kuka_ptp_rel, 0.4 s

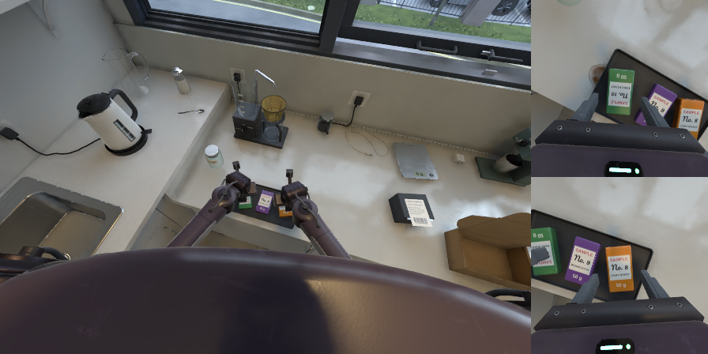R joints -2 5 -32 86 7 -68 15, 440 -53 74, 25 4 -97, 19 -98 1, 76. L joints 0 11 -28 86 0 -70 41, 460 127 74, 25 5 -97, 20 -98 0, 76. Torso joints 945. Base. Camera 121 6 839, 49 4 -87, 8 -100 0

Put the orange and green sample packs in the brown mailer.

R: PTP_REL {A1 0.55, A2 -0.65, A3 0.21, A4 -3.21, A5 -0.28, A6 2.40, A7 0.06}
L: PTP_REL {A1 0.71, A2 -0.40, A3 -0.46, A4 -3.20, A5 0.31, A6 2.38, A7 0.01}
